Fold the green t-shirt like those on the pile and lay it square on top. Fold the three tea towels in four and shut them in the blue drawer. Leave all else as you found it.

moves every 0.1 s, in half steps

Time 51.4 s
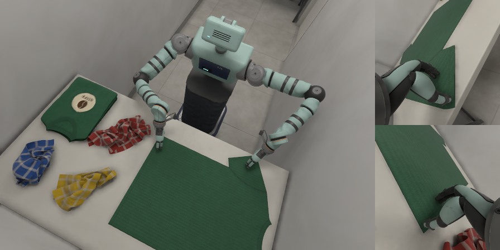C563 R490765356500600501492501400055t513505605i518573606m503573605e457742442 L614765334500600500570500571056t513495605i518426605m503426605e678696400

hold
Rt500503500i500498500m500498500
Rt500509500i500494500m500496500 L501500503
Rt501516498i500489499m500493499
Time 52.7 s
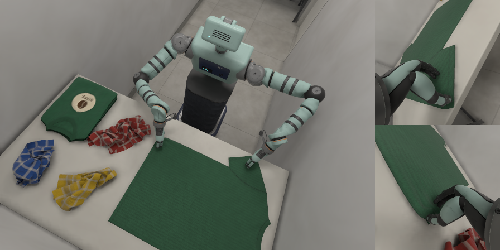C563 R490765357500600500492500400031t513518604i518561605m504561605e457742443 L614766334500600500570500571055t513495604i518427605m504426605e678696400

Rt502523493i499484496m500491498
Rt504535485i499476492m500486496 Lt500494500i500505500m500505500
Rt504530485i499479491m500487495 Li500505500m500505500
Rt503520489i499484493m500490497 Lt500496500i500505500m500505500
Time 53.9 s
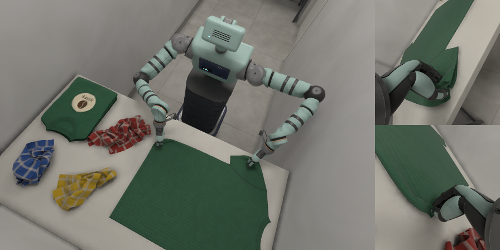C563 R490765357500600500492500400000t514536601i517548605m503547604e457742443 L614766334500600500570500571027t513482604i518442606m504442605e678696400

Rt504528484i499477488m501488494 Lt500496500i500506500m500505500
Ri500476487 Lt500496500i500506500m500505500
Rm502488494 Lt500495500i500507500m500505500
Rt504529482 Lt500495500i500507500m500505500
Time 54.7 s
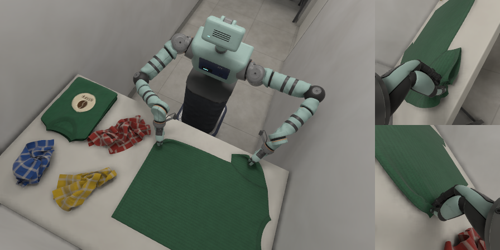C563 R490765357500600500492500400000t516535602i518548605m508545604e457742443 L613765334500600500570500571006t513472605i518454606m504453606e678696400

Lt500495500i500507499m500506500
Lt500494500i500506498m500506500
Lt500493499m500506499
Lt501489497i498508497m500504498
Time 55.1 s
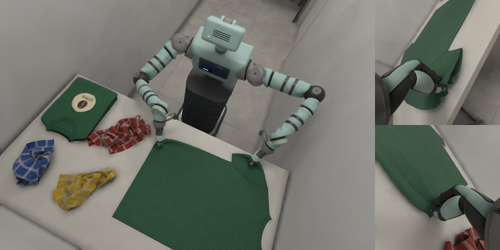C563 R490765357500600500492500400000t516535602i518548605m507545605e457742443 L613765334500600500570500571000t513470606i519459605m504458606e678696400

Lt503474489i496517492m500509495
Lt505462479i495524486m501513492
Lt506460476i495527483m502513492
Lt506460476
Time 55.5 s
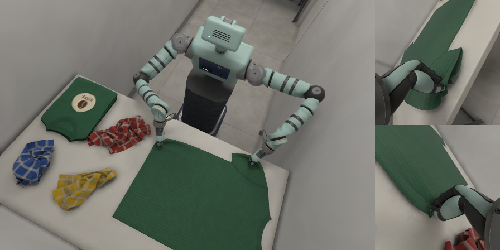C563 R490765357500600500492500400000t516535602i518548605m507545605e457742443 L614765334500600500570500571000t512469605i519459605m503461605e678696400

hold
hold
hold
R504490509 L504490509
R507480520 L507480520
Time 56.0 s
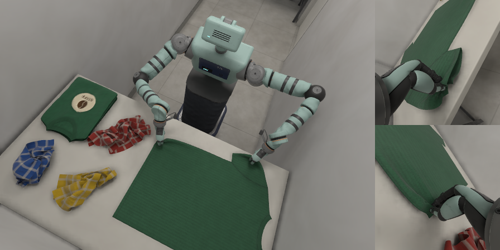C563 R490764358500600500492500400000t516535602i518548605m507545605e457742443 L614765335500600500570500571000t512469605i519459605m503461605e678695401

R512472532 L512472532
R515472541e491498511 L517470542500502500500
R519480548 L520478546500504500500
R520488549 L520488549500504500500
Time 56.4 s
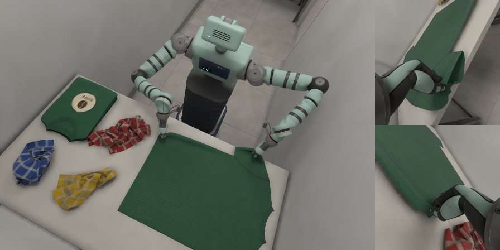C563 R494760366500600500492500400000t516535602i518547605m507545605e454741446 L618760344500600500571500570000t512469605i519459605m503461605e681690409

R520494549 L522492550500504500500
R520494549 L520492549500504500500e511486541
R520494549 L520492549502504501500
R521494551 L521494551503504499500
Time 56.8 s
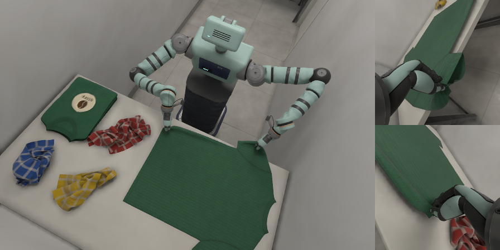C563 R499759377500600500492500400000t516535602i518547605m507545605e451741449 L623759354499600500573500568000t512469605i519459605m503461605e683685419

R521496551 L521494551501504498500
R520496549 L520494549500504500500
R520496549 L520496549500504500500
R519498548 L521496547500504500500
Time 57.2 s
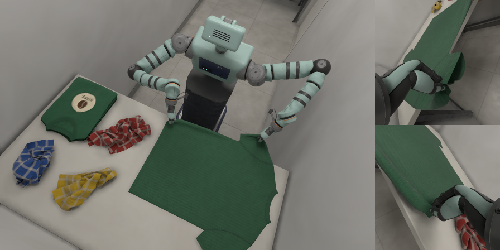C563 R504759387500600500492500400000t516535602i518547605m507545605e449739452 L628759365500600499575501566000t512469605i519459605m503461605e684682431

R515498539e496502507 L516496537
R511496525 L508496526503502499500
R505498512 L504498514
hold
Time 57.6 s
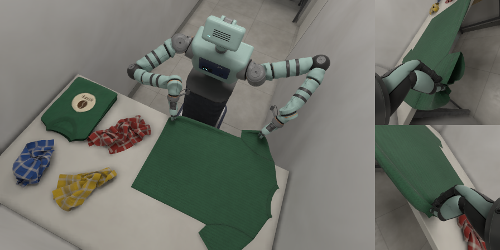C563 R506759392500600500492500400000t516535602i518547605m507545605e448739453 L629759369500600500576500565000t512469605i519459605m503461605e685681437

hold
L501496503
hold
hold
hold
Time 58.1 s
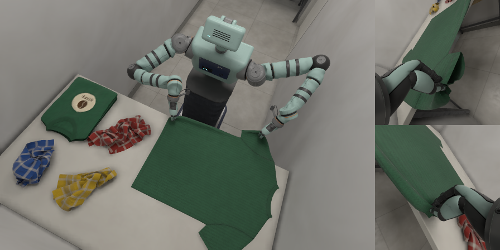C563 R506759392500600501492501400000t516535602i518547605m507545605e448739453 L630759369500600501576500565000t512469605i519459605m503461605e685681437

hold
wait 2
R499494502 L497482494
R498492499 L493466484
R496490495 L488456477
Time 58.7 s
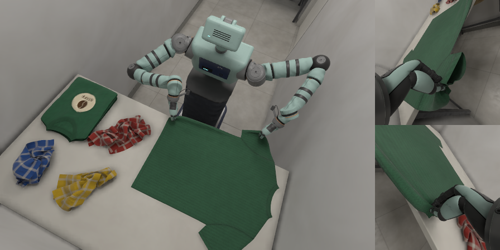C563 R506758391500600501492500400000t515535602i518547605m507545605e448739453 L629755367500600501576499565000t512469605i519459605m503461605e684681436

R496490495 L486448469
R495490493 L483446465
R495490493 L481450461
R495490493 L480454458
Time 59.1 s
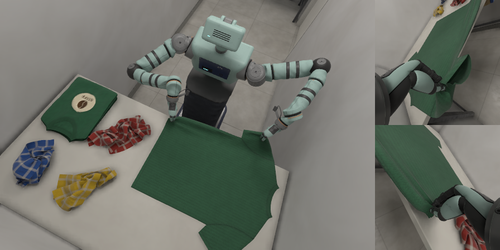C563 R505757389500600501492501400000t515535602i518547605m507545605e448737452 L625745359500600501576499565000t512469605i519459605m503461605e684682431

R494490490 L479458456
R494492490 L477464452497498501500
R494492490t503530482 L476468449
R493492489 L476470449498496499500
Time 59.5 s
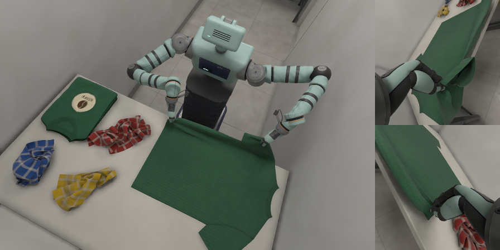C563 R504756387500600501492501400000t515535602i518548605m507545605e449737451 L620737348500600500576500565000t512469605i519459605m503461605e683684420

R493492489 L474472448500496500500
R491492488 L473476447499496502500
R492494486 L474482446497496501500
R494496487 L474488446498494499500
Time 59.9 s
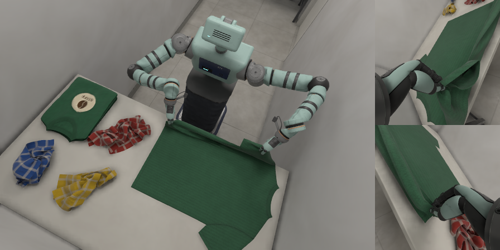C563 R502755383500600501492501400000t516535603i518548605m507545605e449737450 L614733336500600501574500568000t512469605i519459605m503461605e679689407

R494496487 L474494446498494499500
R493496489 L472504445498492499500
R493498489 L474512446498492499500
R493502489 L474518448497492501500
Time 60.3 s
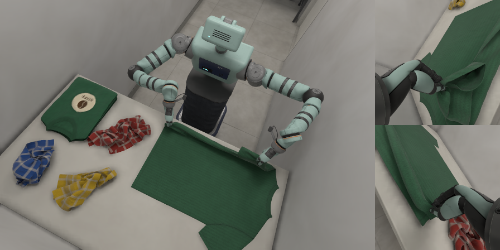C563 R500755380500600501492501400000t516535603i518548605m507545605e450737449 L609734323500600501570499572000t512469605i519459605m503461605e673696394

R493502489 L475524451497492501500e466522455
R494502490 L477528452498490499500
R494502490 L477530452498490499500
R493502489 L478536455498492499500
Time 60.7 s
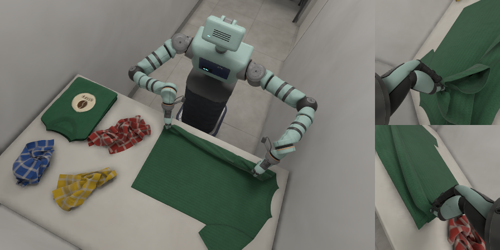C563 R499756377500600501492501400000t516535603i518548605m507545605e451738449 L603741311500600501565499576000t512469605i519459605m503461605e666701385

R493502489e507516495 L480538458497492501500
R493504492 L481542461497492501500
R495504493 L482546464498492499500
R495502493 L484548468498492499500
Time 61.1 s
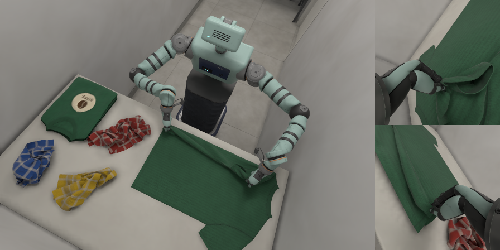C563 R498757374500600501492501400000t516535603i518548605m507545605e452740448 L599751302500600501560499580000t512468605i519459605m503461605e658708378

R494504494 L487550474498494499500
R495502497 L489538482498496499500
R498500499 L494522490497496501500
L498510496
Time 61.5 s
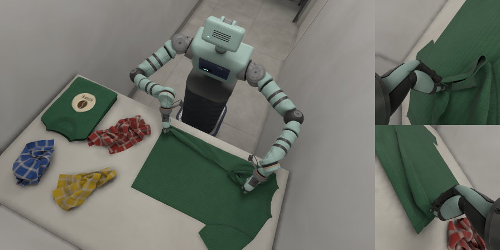C563 R497758372500600501492501400000t516535603i518548605m507545605e452741448 L597760297500600501557500582000t512468605i519459605m503461605e654712375

L499500502
hold
hold
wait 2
Rt501524487i498481490m497491495 Lt505467482i496520488m501507495
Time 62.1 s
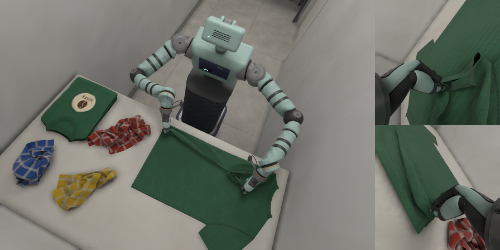C563 R497758372500600501492501400000t516535603i518548605m507545605e452741448 L596760297500600500557500582000t512468605i519459605m503461605e654713375

Rt499504498i499497498m497503499 Lt502490495i499500498m500491500
Rt497483502i500514500m498515501 Lt500513500i500481501m500480501
Rt497478502i499518500m498516500 Lt500521500i500479500m500478500
Rt498476501i499519500m498517500 Lt501523500i499477499m500483500
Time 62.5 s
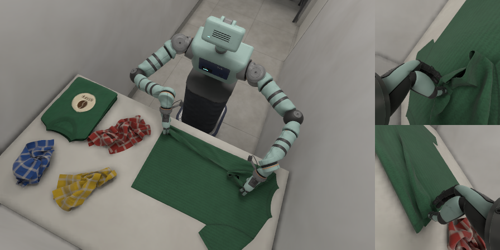C563 R497758372500600501492500400028t513520604i518561605m504559605e452741448 L596760296500600500557500582026t512480605i519442606m504441605e654713375

Rt499488500i500509500m499509500 Lt500512500i499488499m500490500
Rt500496500i500502500 Li499496500
hold
Lt500499500
hold
R499496502 L499496502
L499494502
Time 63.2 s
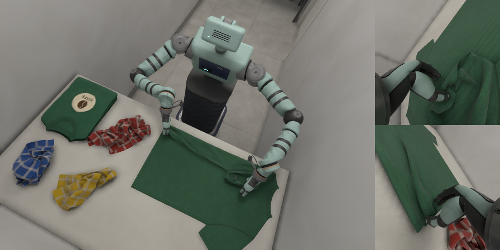C563 R497758372500600501492500400041t512513604i518566605m504566605e452741448 L596760296500600500557500582040t513487604i518434605m503434605e654713375

R498494499 L498492499
R498492499 L498492499
R498492499 L497492498
R497494498 L497492498
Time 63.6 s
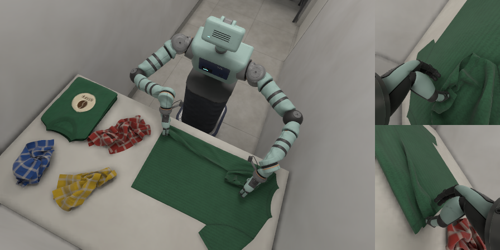C563 R497758372500600501492501400041t512513604i518566605m504566605e453740447 L596759295500600500557500582040t513487604i518434605m503434605e653713374

R495492493 L494490494
R493490489 L493490489
R491488483 L492488486
R490486481 L489484482
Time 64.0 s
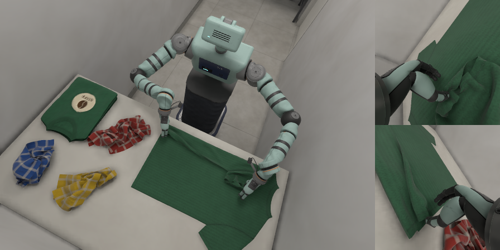C563 R495756369500600501492501400041t512513604i518566605m504566605e453739446 L595758293500600500557500582040t513487604i518434605m503434605e650713373

R488480477 L488478477
R486474476 L486474476
R488466477 L486466476
R490462478 L488462477
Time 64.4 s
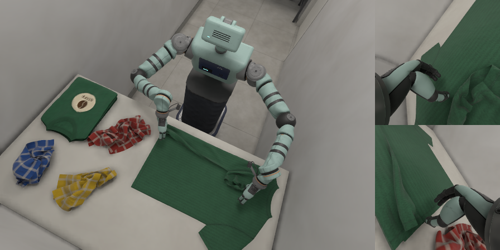C563 R493751363500600501492501400040t513513604i518566605m504566605e455736442 L592753287499600500557500582040t513487604i518434605m503434605e642713370

R489460482 L491460483
R492460486 L493460489
R497472494 L496470495
hold
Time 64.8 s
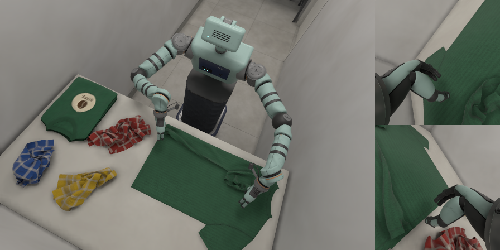C563 R491744359500600501492501400040t513513604i518566605m504566605e456731439 L590746283500600500557500582040t513487604i518434605m503434605e636710368

hold
hold
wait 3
L501496505
hold
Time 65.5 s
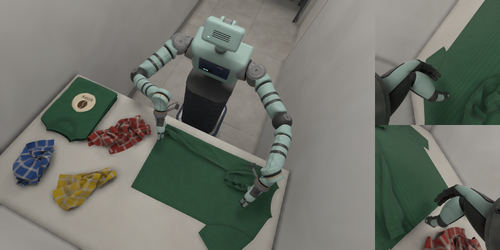C563 R491744359500600500492500400040t513513604i518566605m504566605e456731439 L591746283500600500557500582040t513487604i518434605m503434605e637710368

L500496504
hold
R500498507t500505500i500496500m500496500 L500498507t500496500i500504500m500504500
R504502514498502499500t500506500i500495500m500495500 L503500515t500495500i500505500m500505500
R510508522500504500500t500506500i500495500m500495500 L506504526t500495500i500505500m500505500
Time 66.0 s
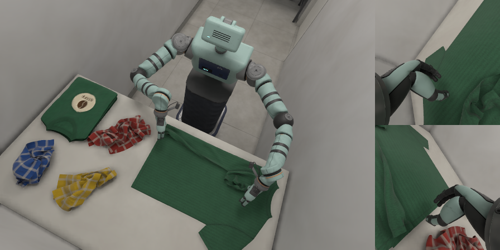C563 R492745361500600500491500400032t513517604i518562605m504562605e455731440 L591747285500600500557500582033t513484604i518438605m504438605e638710368

R513514530500506500500t500501500i500499500m500499500 L509510537t500496500i500504500m500504500e535496511
R515520534500506500500t501511498i500493499m500496499 L511516541t500494499i500504499m500502499
R515526534500506500500t500502500i500498500m500498500 L508520542t500501500i500501500m500501500
R513530533500506500500t501511497i500492498m500496499 L509526537t500496499i500504499m500502499
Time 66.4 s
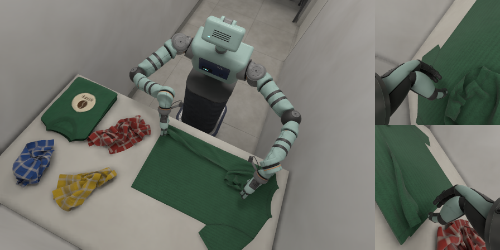C563 R495751368500600500486500401023t513523604i518557605m504559605e453734443 L593751293500600499557501582026t513480604i517442605m504441605e648709372

R511532529500506500500t500497501i500501501m500500501 L509528533t501486497i500510498m500506499
R509534524501506498500 L506530529t500499500i501500500m500501500
R509536521e505532512 L504534525t500504501i500496501m500499501
R506536517 L502534520m500497501
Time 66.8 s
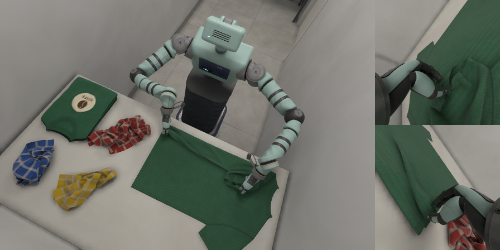C563 R497759372500600500483500401025t513521605i518558606m504559606e453739447 L595759299500600500557500582022t513478604i518443605m504443605e654711375

R503526511 L502526513
R502516508 L500516507
hold
hold
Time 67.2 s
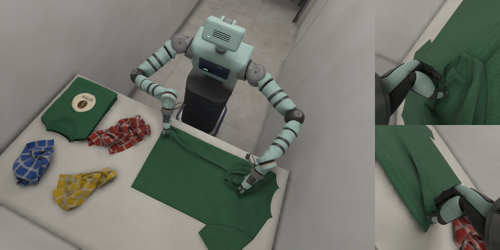C563 R498762373500600500483500401025t513521605i518558606m504559606e453742448 L595763300500600500557500582026t513480604i518441605m504441605e655712376

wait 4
L499496502
hold
hold
Rt500502500i500497500m500498500 Lt500498500i500501500m500501500
Rt500506500i500493500m500494500 Lt500494500i500505500m500505500
hold
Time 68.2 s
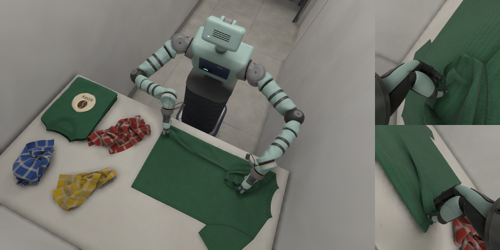C563 R498762373500600500483500401019t513524605i518554606m504555606e453742448 L595763299500600500557500582020t513477604i518444605m504444605e655712376

Rt500505500i500493500m500494500 Lt500495500i500505500m500505500
Rt500505500i500493500m500494500 Lt500496500i500505500m500505500
Rt500505500i500493500m500494500 Lt500496500i500505500m500505500
Rt499505500i500492499m500494499 Lt500496500i500505500m500506500
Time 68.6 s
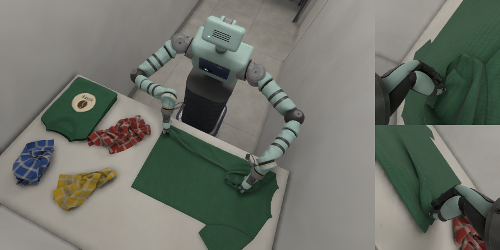C563 R498762373500600500483500401006t513529605i518547606m504548606e453742448 L595763299500600500557500582009t513472605i518450605m504450606e655712376

Rt499505499i500492498m500494499 Lt500496500i500505500m500506500
Rt500505500i500493498m500494500 Lt500496500i500506500m500506500
Rt500506500m500495500 Lt500495500i500506500m500506500
Rt500502499m500494499 Lt499495500i500506499m500506499
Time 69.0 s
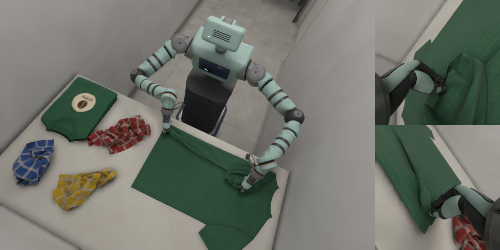C563 R498762373500600500483500401001t513530606i518543606m504544607e453742448 L595763299500600500557500582001t513469605i518455606m503456606e655712376

Rt500507498i499497499m500497498 Lt499494500i500507498m500507499
Rt502522491i498487494m500492495 Lt500492499
Rt504535482i497479489m501488493 Lt500491499
Rt506541476i497474485m501486492 Lt501485495i499505498m501506497
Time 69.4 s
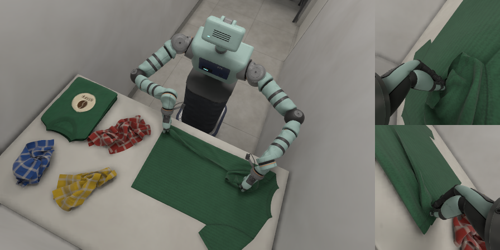C563 R498762373500600500483500401000t512531605i517542605m503542605e453742448 L595763299500600500557500582000t513468606i518460605m503458607e655712376

Rm502486492 Lt503471487i498515493m501512493
Lt505458476i496524486m502517490
Lt505458475i497525485m501518489
hold
